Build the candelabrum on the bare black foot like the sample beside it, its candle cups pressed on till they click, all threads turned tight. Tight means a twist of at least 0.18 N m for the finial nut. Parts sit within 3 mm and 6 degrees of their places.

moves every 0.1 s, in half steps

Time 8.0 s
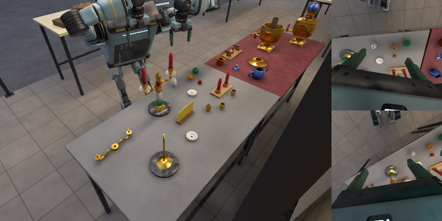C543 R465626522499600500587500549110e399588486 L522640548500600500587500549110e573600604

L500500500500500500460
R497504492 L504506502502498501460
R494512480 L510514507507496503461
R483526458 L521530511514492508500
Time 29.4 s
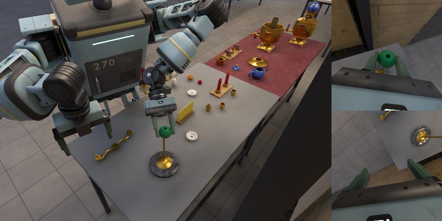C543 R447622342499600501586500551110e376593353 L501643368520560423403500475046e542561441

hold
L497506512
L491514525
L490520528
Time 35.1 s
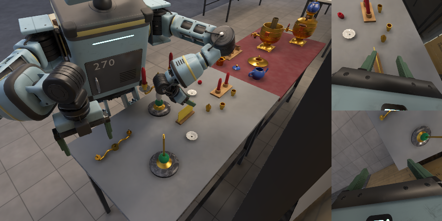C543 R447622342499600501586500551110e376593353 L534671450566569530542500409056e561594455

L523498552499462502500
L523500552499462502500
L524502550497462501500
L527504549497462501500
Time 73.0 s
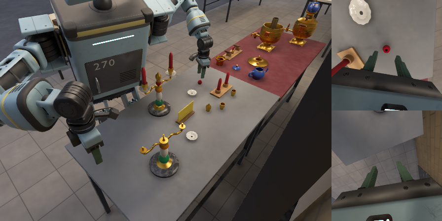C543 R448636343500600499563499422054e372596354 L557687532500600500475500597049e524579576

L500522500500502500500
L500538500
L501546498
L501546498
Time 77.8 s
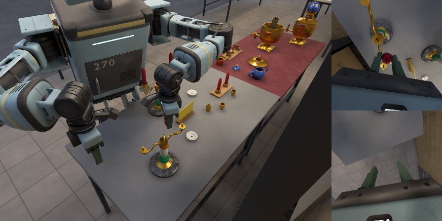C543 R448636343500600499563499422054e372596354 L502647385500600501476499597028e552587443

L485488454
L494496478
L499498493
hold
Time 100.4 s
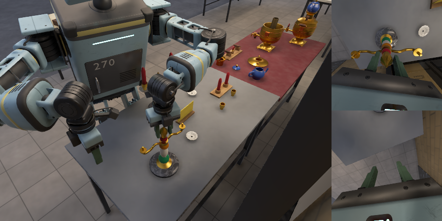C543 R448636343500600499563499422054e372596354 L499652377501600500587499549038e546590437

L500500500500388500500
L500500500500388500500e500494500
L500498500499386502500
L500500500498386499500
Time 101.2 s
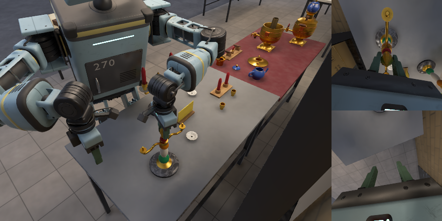C543 R448636343500600499563499422054e372596354 L499652377500600501453499588030e546589437

L500500500500564500500e500498500
L500500500500604500500
L500500500500612500500
L500500500500614500500e500502500
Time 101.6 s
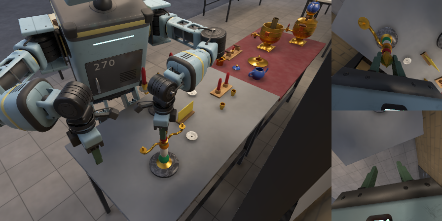C543 R448636343500600499563499422054e372596354 L499652377500600501525499597029e546589437

L500500500500614500500
L500500500500614500500
L500500500500612500500e500500500
L500500500500612500500
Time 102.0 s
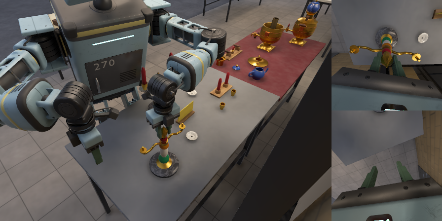C543 R448636343500600499563499422054e372596354 L499652377500600500589500546029e547590437

L500500500501614498500
L500500500501614498500e500500500
L500500500501612498500
L500500500501612498500
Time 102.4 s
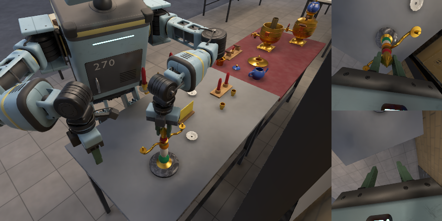C543 R448636343500600499563499422054e372596354 L499652377500600499594500465029e547590438

L500500500501614498500e498500499
L500500500501614498500
L500500500501614498500
L500500500501612498500e500498500
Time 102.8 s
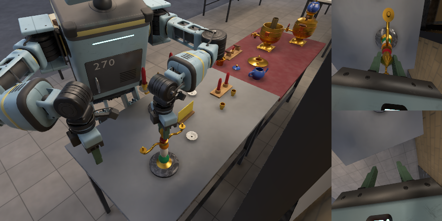C543 R448636343500600499563499422054e372596354 L499652377499600499536500407029e547591438

L500500500501612498500
L500500500501614498500
L500500500501614498500e500500500
L500500500501612498500
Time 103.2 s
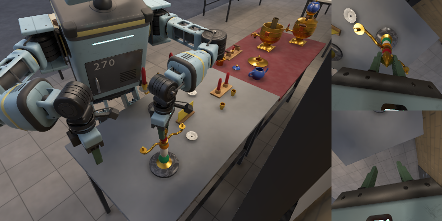C543 R448636343500600499563499422054e372596354 L499652377499600500455499410029e547591438

L500500500501612498500
L500500500500614500500e500498500
L500500500500614500500
L500500500500612500500
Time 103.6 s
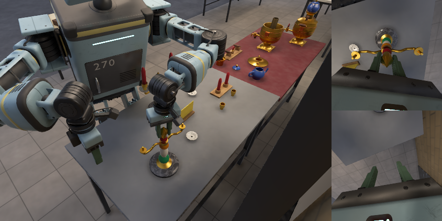C543 R448636343500600499563499422054e372596354 L499652377499600500404499473029e547591438

L500500500500612500500
L500500500501614498500e498498499
L500500500501606498500
L500500500501566498500
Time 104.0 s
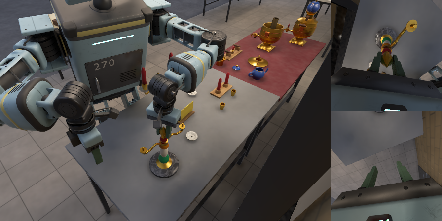C543 R448636343500600499563499422054e372596354 L499652377499600500412499548029e547592438

L500500500500524500500
hold
hold
L500500500500454500510e500494500
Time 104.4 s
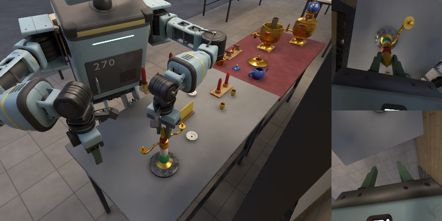C543 R448636343500600499563499422054e372596354 L499652377499600500413499549029e547592438

L500500500500408500509
L500500500500388500500
L500500500500388500500e500498500
L500500500500388500500
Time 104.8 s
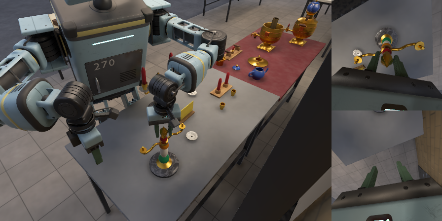C543 R448636343500600499563499422054e372596354 L499652377499600500405499470038e547592438

L500500500498386499500
L500500500500386500500e500496500
L500500500500388500500
L501500498500388500500
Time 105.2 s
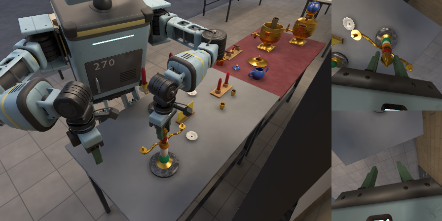C543 R448636343500600499563499422054e372596354 L499652377500600499458499409038e547591438

L500502500500386500500e500496500
L500500500500386500500
L500498500500388500500
L500500500500388500500e500498500
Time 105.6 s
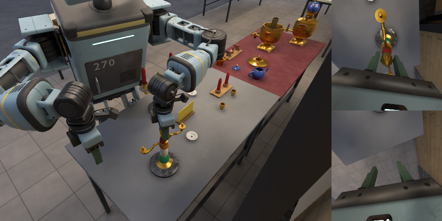C543 R448636343500600499563499422054e372596354 L499652377500600500539500408038e547591438

L500500500498386499500
L500500500498386499500
L500500500500388500500e498496499
L500500500499388502500
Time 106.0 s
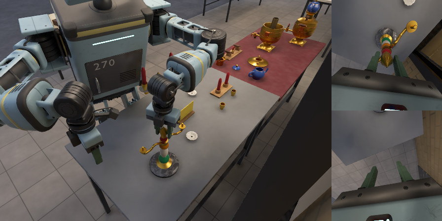C543 R448636343500600499563499422054e372596354 L499652377501600500595499468038e547590438

L500500500499388502500
L500500500500386500500e500496500
L500500500500386500500
L500500500500388500500
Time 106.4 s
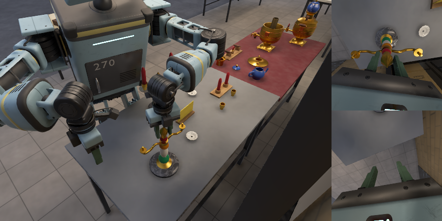C543 R448636343500600499563499422054e372596354 L499652377501600500587499549038e546590437

L502500501500388500500e500496500
L500500500498388499500
L500498500498386499500
L500500500499386502500e501496503
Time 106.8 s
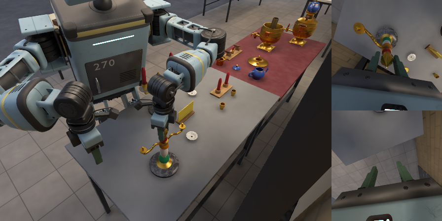C543 R448636343500600499563499422054e372596354 L499652377501600501522499597038e546590437

L500500500499386502500
L500500500500388500500
L500502500500404500481e500498500
L500500500500480500500
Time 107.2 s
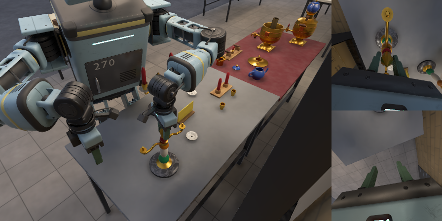C543 R448636343500600499563499422054e372596354 L499652377500600501453499588029e546589437

L500500500500562500500
L500500500500604500500e500500500
L500500500500614500500
L500500500500614500500
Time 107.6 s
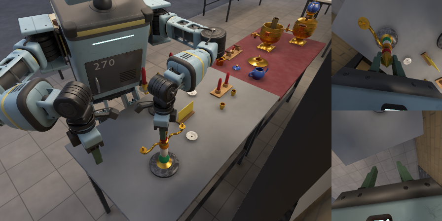C543 R448636343500600499563499422054e372596354 L499652377500600501525499597029e546589437

L500500500500614500500e500502500
L500500500501614498500
L500500500501612498500
L500500500501612498500e500500500
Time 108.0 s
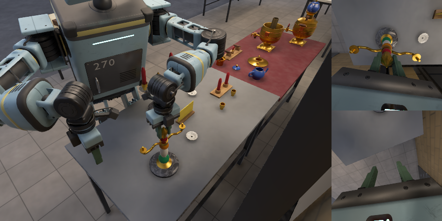C543 R448636343500600499563499422054e372596354 L499652377500600500589500546029e547590438

L500500500501614498500
L500500500501614498500
L500500500501612498500e500498500
L500500500501612498500
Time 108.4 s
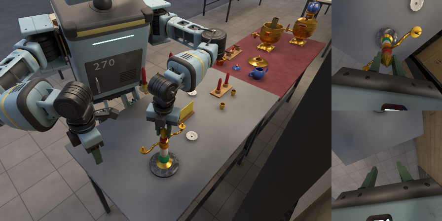C543 R448636343500600499563499422054e372596354 L499652377500600499594500465029e547590438

L500500500501614498500
L500500500501614498500e500500500
L500500500501612498500
L500500500501612498500
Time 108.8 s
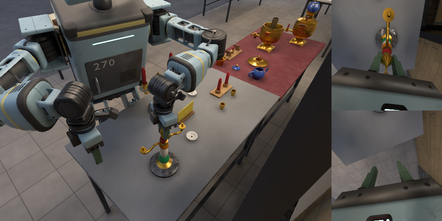C543 R448636343500600499563499422054e372596354 L499652377500600500537500407029e547591438

L500500500501614498500e500498500
L500500500500614500500
L500500500500612500500
L500500500500612500500e500498500
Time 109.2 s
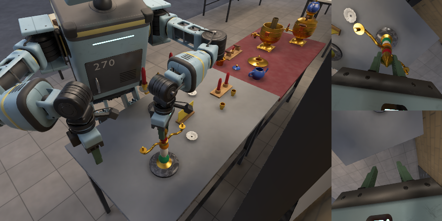C543 R448636343500600499563499422054e372596354 L499652377499600500456499410029e547592438

L500500500500614500500
L500500500500614500500
L500500500500612500500
L500500500500612500500e498498499
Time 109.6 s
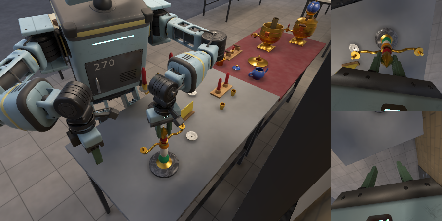C543 R448636343500600499563499422054e372596354 L499652377499600500404499472029e547592438

L500500500500614500500
L500500500500614500500
L500500500500606500500e500498500
L500500500500566500500
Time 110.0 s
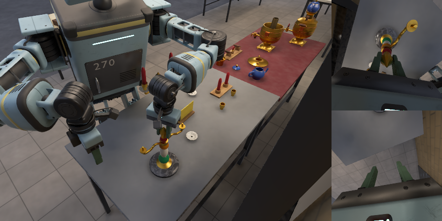C543 R448636343500600499563499422054e372596354 L499652377499600500412499548029e547592438

L500500500500524500500
hold
hold
L500500500500456500510
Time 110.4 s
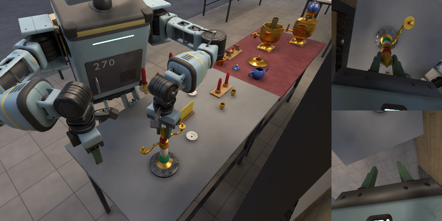C543 R448636343500600499563499422054e372596354 L499652377499600501413499549029e547592438

L500500500500410500509
L500500500500392500500e500496500
L500500500500392500500
L500500500498392499500
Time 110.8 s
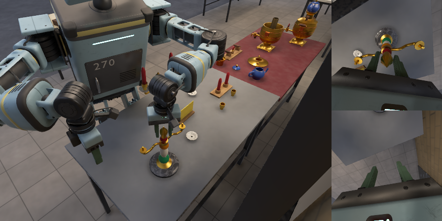C543 R448636343500600499563499422054e372596354 L499652377499600500404499473038e547591438

L500500500500392500500e500498500
L500500500500392500500
L500500500500390500500
L500500500500390500500e500498500
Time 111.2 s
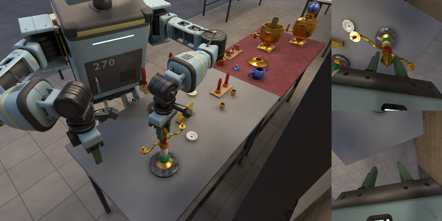C543 R448636343500600499563499422054e372596354 L499652377499600499453499412038e547592438

L500498500500392500500
L500500500500392500500
L500502500500392500500e498496499
L500500500500392500500
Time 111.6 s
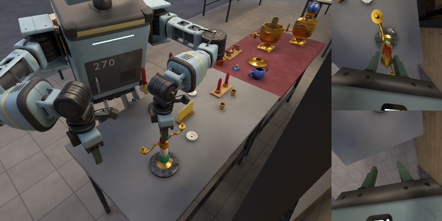C543 R448636343500600499563499422054e372596354 L499652377500600499531499405038e547591438

L500498500498392499500
L500502500500390500500e499498497
L500500500500390500500
L500500500500392500500
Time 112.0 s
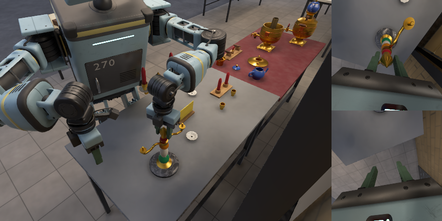C543 R448636343500600499563499422054e373596354 L499652377501600500590499457038e547591437

L500498500497392501500e500496500
L500500500497392501500
L500500500500392500500
L500500500500392500500e498498499
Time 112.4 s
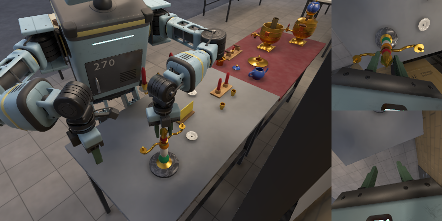C543 R448636343500600499563499422054e372596354 L499652377501600500594499534038e547590437

L500500500500390500500
L500500500500390500500e500494500
L500502500499406502481
L500500500500482500500
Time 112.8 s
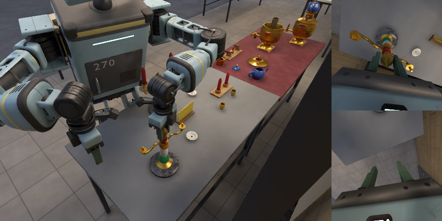C543 R448636343500600499563499422054e372596354 L499652377500600501550499586030e546590437

L502500501500562500500
L500502500500602500500e500500500
L500502500500606500500
L500502500500606500500
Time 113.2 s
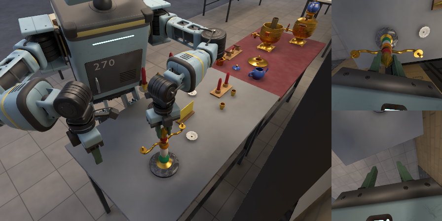C543 R448636343500600499563499422054e372596354 L499652377500600500595500533029e547590437

L500502500501606498500e500500500
L500502500501606498500
L500504500501606498500
L500504500501606498500e500500500
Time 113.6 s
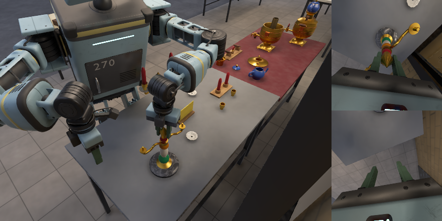C543 R448636343500600499563499422054e372596354 L499652377500600499590500456029e547591438

L500504500501604498500
L500504500501604498500
L500504500501606498500e500502500
L500506500501606498500
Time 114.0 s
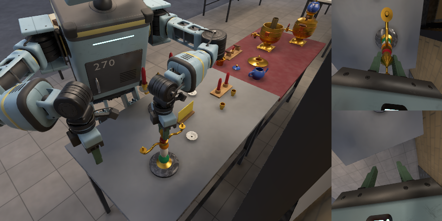C543 R448636343500600499563499422054e372596354 L499653377499600499534500406029e547591438

L500506500501606498500
L500506500501606498500e498500499
L500506500501606498500
L500506500501606498500
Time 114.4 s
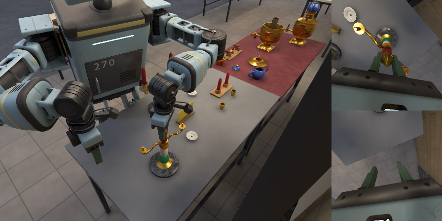C543 R448636343500600499563499422054e372596354 L499653377499600500458499409029e547591438

L500508500500600500500
L500508500500564500500e500500500
L500506500500526500500
hold
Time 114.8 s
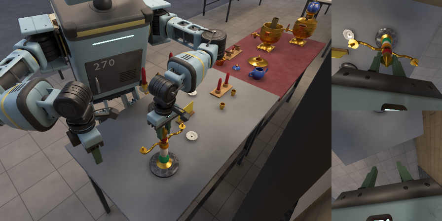C543 R448636343500600499563499422054e372596354 L499653377499600500428499431029e547591438

L500506500
L500506500500508500500
L500506500500548500500
L500506500500582500500
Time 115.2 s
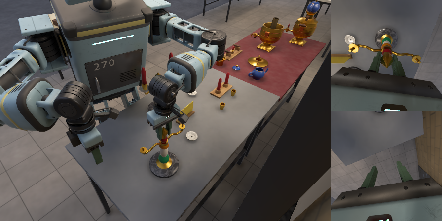C543 R448636343500600499563499422054e372596354 L499653377499600500415499448030e547592438

L500506500500566500500
hold
L500504500498508499500
hold
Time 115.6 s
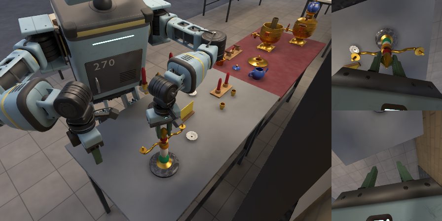C543 R448636343500600499563499422054e372596354 L499653377500600500406499466029e547592438

hold
L499504502502546501500e500498500
L499504502502586501500
L500504500500568500500
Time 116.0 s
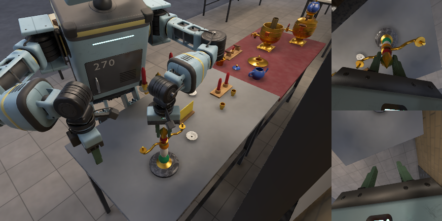C543 R448636343500600499563499422054e372596354 L499653377499600500400499502030e547592438

L500504500500528500500
hold
L500504500500502500500
L500504500500510500500
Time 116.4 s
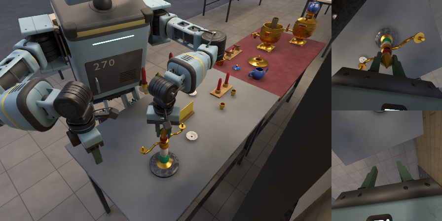C543 R448636343500600499563499422054e372596354 L499653377499600500400499508029e547592438

L500504500500548500500
L500504500500582500500e498498499
L499504502500566500500
hold
